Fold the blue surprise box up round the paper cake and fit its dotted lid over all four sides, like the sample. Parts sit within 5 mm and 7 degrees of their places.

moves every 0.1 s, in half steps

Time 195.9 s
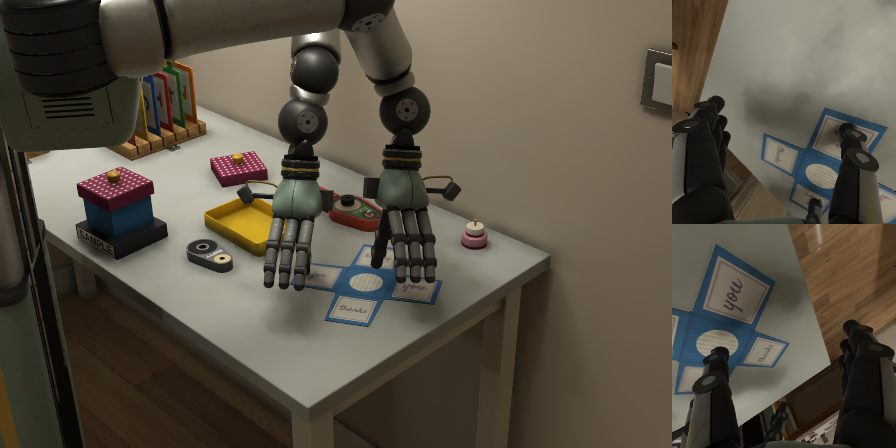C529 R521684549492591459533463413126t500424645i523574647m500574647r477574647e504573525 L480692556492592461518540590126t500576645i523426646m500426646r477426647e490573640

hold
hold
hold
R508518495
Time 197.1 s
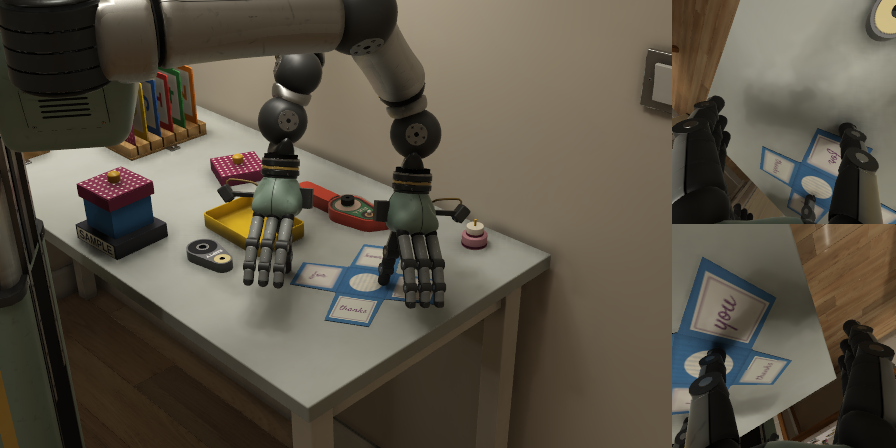C529 R524693546491593463534468411126t500421643i523574647m500574647r477574647e505580522 L472692558492591460518540590126t500576645i523426646m500426646r477426647e485580647

R489518493e484530525 L535504489e496522506
Rt500506503 L529500490e493518507
R491518493t500506503 L514494495496502498500e489512515
Rt500506503 L508482499492502481500e471516536
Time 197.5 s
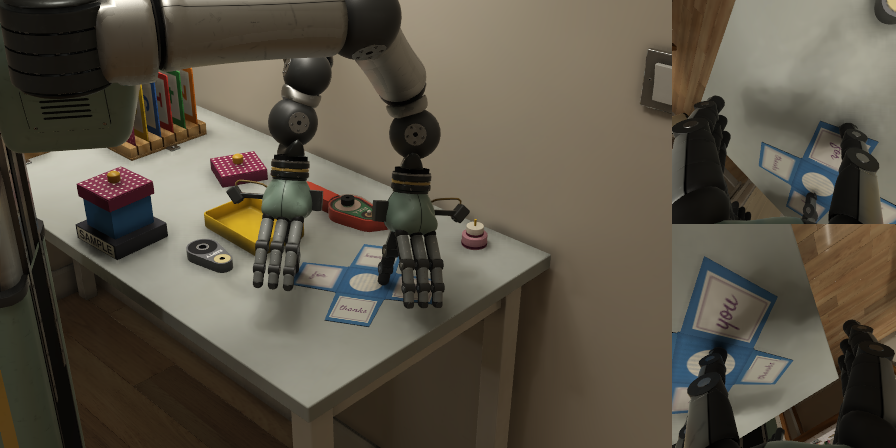C529 R524693547491593464533469411126t500423644i523574647m500574647r477574647e506580521 L475692557491592461516540590126t500576645i523426646m500426646r477426647e484584649

Rt500506502 L502472498489504467500e460516549
Rt500506502 L502466496489504461500e458514547
L506466495493502461500t500498501e460518541
L517472489501498464500e476528518
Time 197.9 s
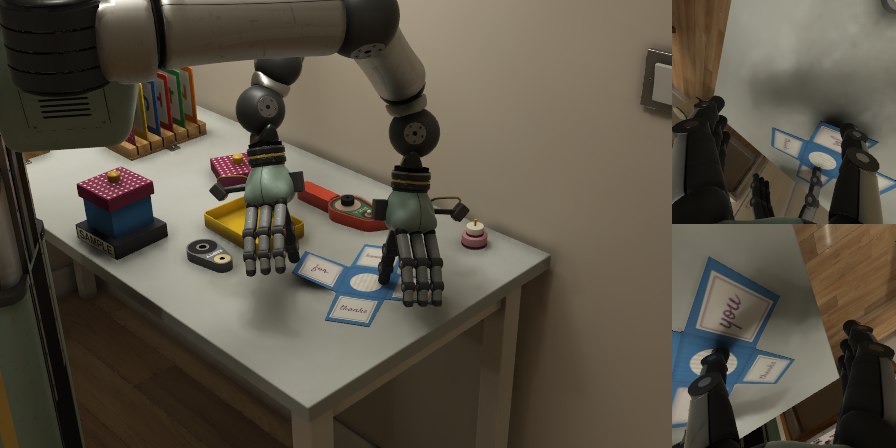C529 R524693547491593464532468411126t500425645i523574647m500574647r477574647e506580521 L474686558513589456525540588126t500577644i523426646m500426646r477426647e476588658

L530476482509494467500e508524483
R495518486 L544482476516492473500t500498501
R499516486 L559490471522488478500
Rt500505502 L563498467523484484500
